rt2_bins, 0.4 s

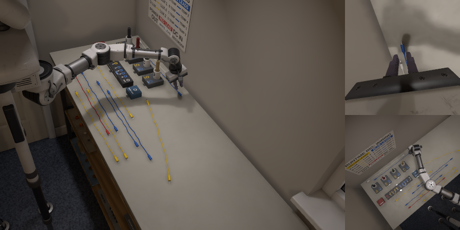R 962 33 919, 27 0 -96, -96 -1 -27, 21. Base. Camera 129 -1117 2047, 42 59 -69, 86 -49 10

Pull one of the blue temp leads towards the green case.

0 138 126 98 128 128 128 205 128 128 128
